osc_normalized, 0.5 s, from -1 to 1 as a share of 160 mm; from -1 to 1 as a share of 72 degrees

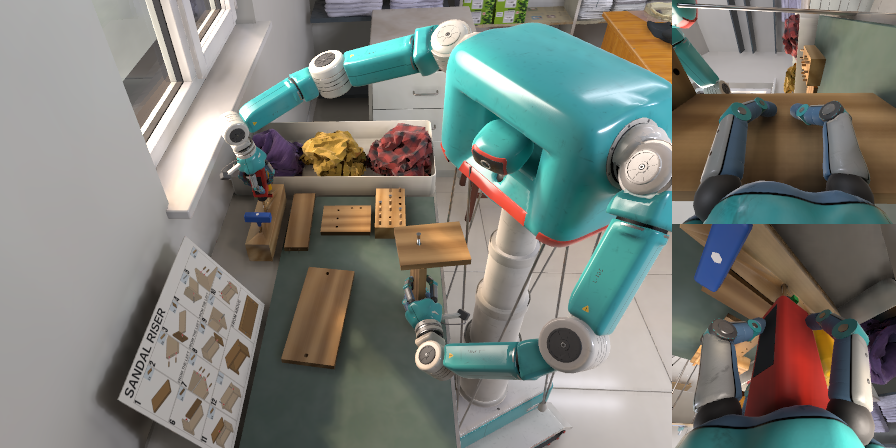R 493 -515 182, -25 -7 -96, -49 -85 19, 36, tips 0 -33 122, 38 0 122, 0 16 122, -11 0 123. L 290 -9 135, -35 -94 1, -67 24 -70, 19, tips 0 19 121, 20 0 122, 0 -14 122, -13 0 122. Base. Camera 755 663 1090, -27 -68 -68, -90 43 -7

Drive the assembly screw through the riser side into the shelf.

[0.005, -0.001, 0.346, 0.000, 0.000, 0.000, 0.66, 0.000, 0.000, 0.000, 0.000, 0.000, 0.000, 0.000, 0.000, 0.000, 0.000, 0.000, 0.000, 0.000, 0.000, 0.000, 0.000, 0.000, 0.000, 0.93, 0.000, 0.000, 0.000, 0.000, 0.000, 0.000, 0.000, 0.000, -0.006, 0.000, 0.000, 0.000, 0.000, 0.000, 0.000]
